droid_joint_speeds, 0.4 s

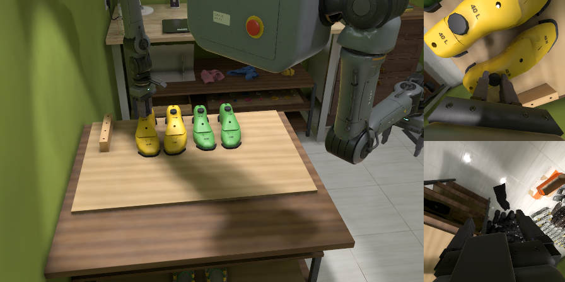R joints -1 0 5 100 0 -99 -4, 425 -277 161, 0 0 -100, 0 -100 0, 94. L joints -20 94 -66 99 -4 -5 -167, 69 583 104, 0 0 -100, -98 -18 0, 26. Torso joints 640. Base. Camera -768 -568 892, 61 57 -55, 68 -73 -1

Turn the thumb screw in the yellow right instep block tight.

[0.00, 0.00, 0.00, 0.00, 0.00, 0.00, 0.00, 0.00, 0.00, 0.00, 0.00, 0.00, 0.00, 0.00, -0.02, 0.56, 0.000, 0.000, 0.000, 0.000]
